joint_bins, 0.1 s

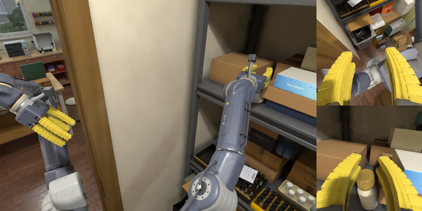R joints 131 2 -107 35 -105 35 29, 873 -12 1729, 97 26 4, 26 -97 0, 36. L joints -11 134 115 109 -86 135 -156, 125 195 1611, 60 -31 -74, -36 -93 9, 69. Camera 77 -423 2038, 48 71 -51, 83 -56 -1

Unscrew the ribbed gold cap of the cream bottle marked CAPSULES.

128 128 128 128 128 128 128 141 128 128 128 128 128 128 128 159
